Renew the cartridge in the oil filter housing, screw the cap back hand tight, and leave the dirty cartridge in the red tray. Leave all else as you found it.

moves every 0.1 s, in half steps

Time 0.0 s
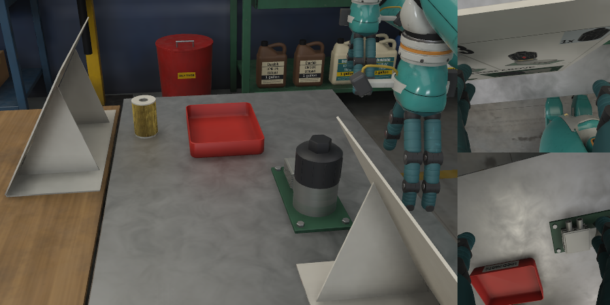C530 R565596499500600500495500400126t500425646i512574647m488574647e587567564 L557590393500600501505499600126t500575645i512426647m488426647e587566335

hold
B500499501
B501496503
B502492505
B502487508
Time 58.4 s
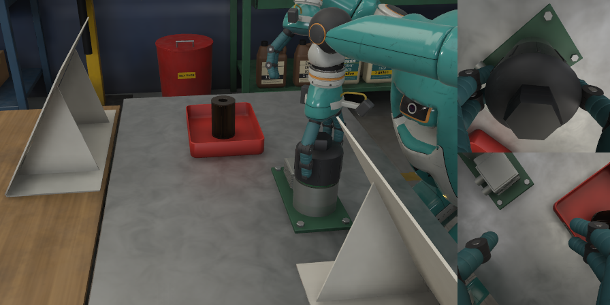C530 R535601510485594469410500544078t500452645i512547647m488547647e531560601 L540619450500600500444500417079t500549645i512453647m488453647e594560399

Lt500490500i500508500m500509500
Lt500476497i500518498m500519498
Lt500466494i500528496m500528496
hold
L500500500500512500500t500465492i500529495m500530495
L500500500500534500500
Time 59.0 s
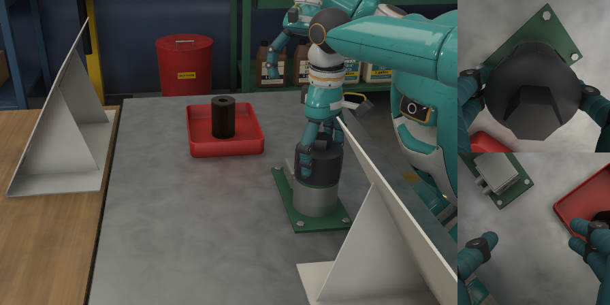C530 R535601510485594469410500544078t500452645i512547647m488547647e531560601 L540619450500600500439500421075t500546645i512455647m488454646e594560399

L500500500500564500500t500465493
L501500502499594498500
L501500502499610498500e496506500
L501500502500614500500
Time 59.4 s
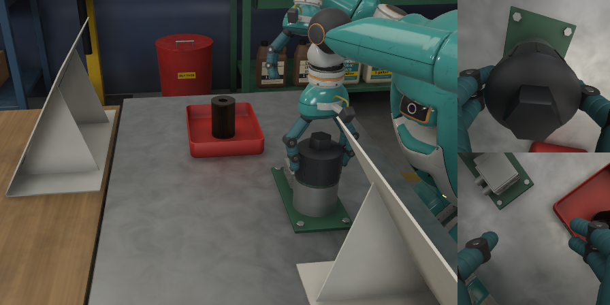C530 R535601510485594469410500544078t500452645i512547647m488547647e531560601 L540619450500600500402500478075t500546645i512455647m488454646e593562398

R500500500 L501500502502614499500
L501500502501616497500
L501500502499616498500e496510497
L503500501499616498500
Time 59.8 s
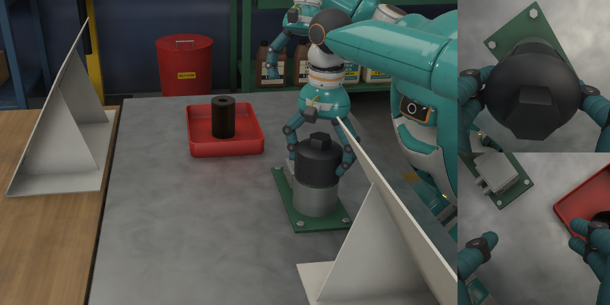C530 R535601510485594469410500544078t500452645i512547647m488547647e531560601 L540619450499600500419499559075t500546645i512455647m488454646e592565398

L503500501499616498500
L503500501499616498500e496508500
L503500501499614498500
L503500501498614497500
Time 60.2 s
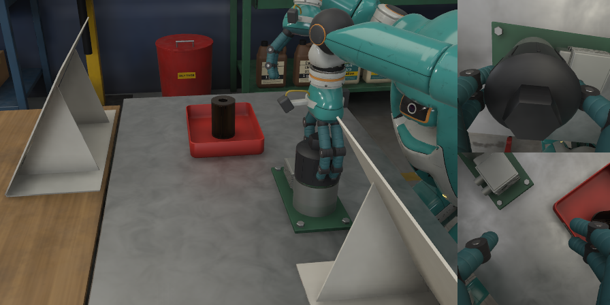C530 R535601510485594469410500544078t500452645i512547647m488547647e531560601 L540619450499600501491499600075t500546645i512455647m488454646e592567397

L503500501498616497500
L503500498499616498500e496508500
L503500498497614499500
L502500499497614499500
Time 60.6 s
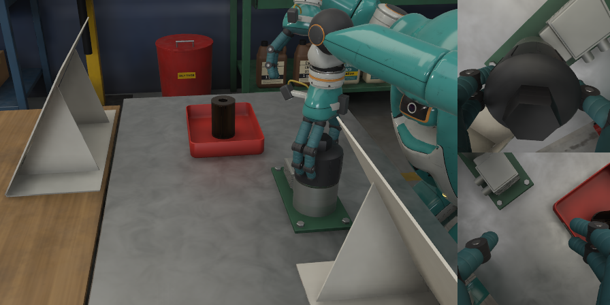C530 R535601510485594469410500544078t500452645i512547647m488547647e531559601 L540619450500600500569500572075t500546645i512455647m488454646e591570397

L502500499497616499500
L502500499500616500500e497510499
L501500497500614500500
L501500497498614501500
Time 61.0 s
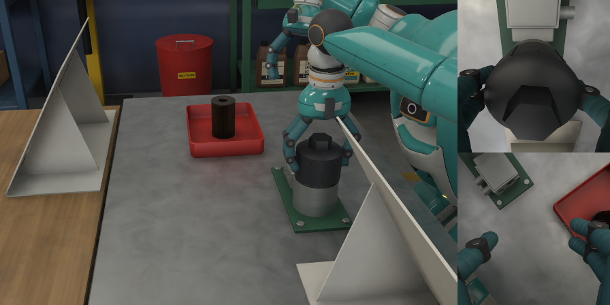C530 R535601510485594469410500544078t500452645i512547647m488547647e531560601 L541619450500600501600500496075t500546645i512455646m488454646e590573396

L499500498498590501500e499506498
L500500500500544500500
L500500500500512500500
hold
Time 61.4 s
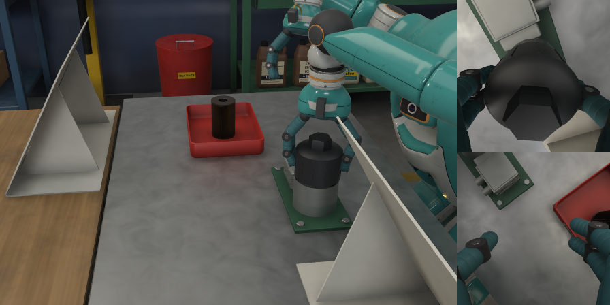C530 R535601510485594469410500544078t500452645i512547647m488547647e531559601 L541619450500600500594500466075t500546645i512455646m488454646e589574396

hold
Lt500482498i500515499m500515499
Lt500499500i500500501m500500501
Lt500501500i500499500m500499500
L500500500500494500500t500502500i500497500m500497500
L500500500500476500500t500503500i500497500m500497500
L500500500500452500500t500506500i500495500m500495500
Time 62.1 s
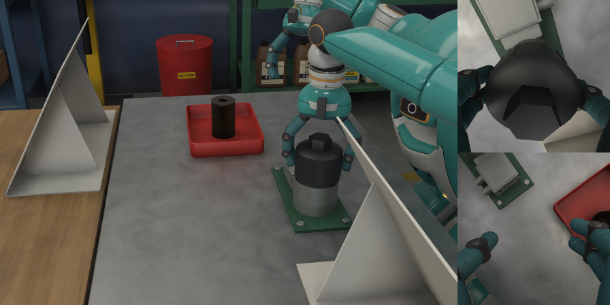C530 R535601510485594469410500544078t500452645i512547647m488547647e531560601 L541619450500600500596500473081t500549645i512451647m488451647e589573396

L500500500498422501500t500505500
L500500500498400501500t500503501i500498500m500498500e504484503
L500500500501388502500
L500500500501384502500t500499500
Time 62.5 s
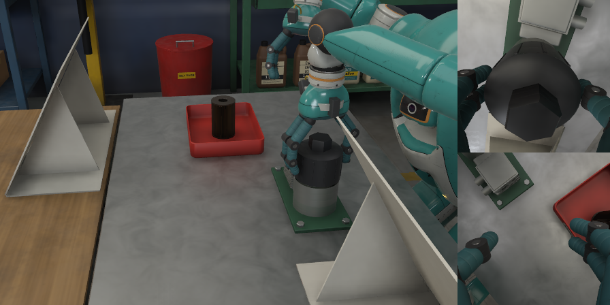C530 R535601510485594469410500544078t500452645i512547647m488547647e531560601 L541619450500600500592500540089t500554646i512448647m488448647e590571397

L500500500501384502500
L498500501501384502500e504486503
L500500500500386500500
L500500500500386500500
